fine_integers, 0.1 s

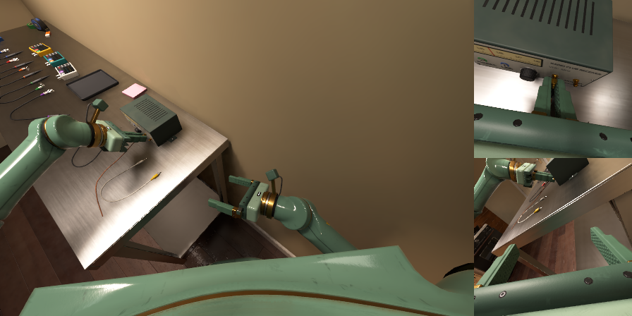R 343 12 873, 46 87 -19, 75 -50 -43, 110. L 559 284 889, 50 -48 -72, -70 -71 -1, 8. Head -6 57. Camera 142 -7 1344, 55 -5 -83, -10 -100 0
34267,1151,87275,-18221,-5896,-11332,11000,55855,28423,88866,24820,-10192,10113,766,-999,9879

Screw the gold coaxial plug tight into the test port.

34305,1187,87271,-18228,-5898,-11330,11000,55829,28360,88815,25708,-12520,12338,508,-997,9880
